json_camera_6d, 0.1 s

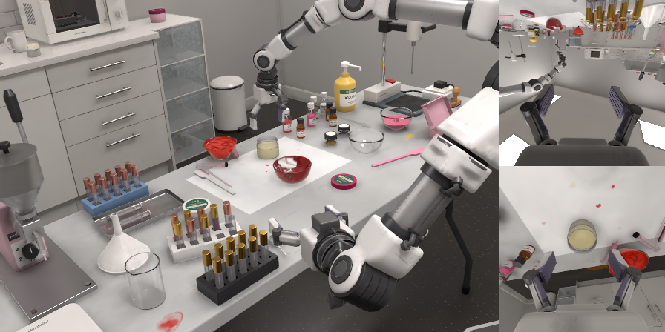R 57 -133 1614, 2 85 53, -86 28 -42, 88. L 88 90 878, -28 -28 92, -95 19 -23, 91. Camera 717, -8 -89 -45
{"right": {"position": [0.057, -0.133, 1.614], "rotation": [0.503, 0.447, -0.740, -0.864, 0.284, -0.416], "gripper": 0.088}, "left": {"position": [0.088, 0.090, 0.878], "rotation": [0.114, 0.941, 0.318, -0.954, 0.193, -0.229], "gripper": 0.091}}

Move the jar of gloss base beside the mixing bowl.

{"right": {"position": [0.057, -0.135, 1.612], "rotation": [0.502, 0.445, -0.742, -0.865, 0.286, -0.413], "gripper": 0.088}, "left": {"position": [0.087, 0.090, 0.879], "rotation": [0.114, 0.941, 0.318, -0.954, 0.193, -0.230], "gripper": 0.091}}
